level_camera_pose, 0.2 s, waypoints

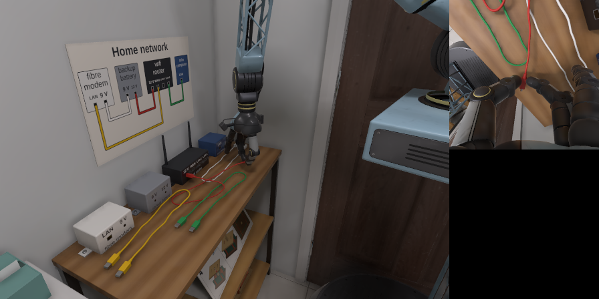R 69 425 831, 0 100 -2, -43 2 90, 7, tips 0 -17 175, 30 97 176, 0 14 178, -30 95 176. Camera 483, -1 43 90, 100 2 0
R517606458500600498457502590007t500500500i500500500m500500500r500500500

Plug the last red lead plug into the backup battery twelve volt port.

R516605456498600502429498570000t500526487i500503498m500461477r500503498
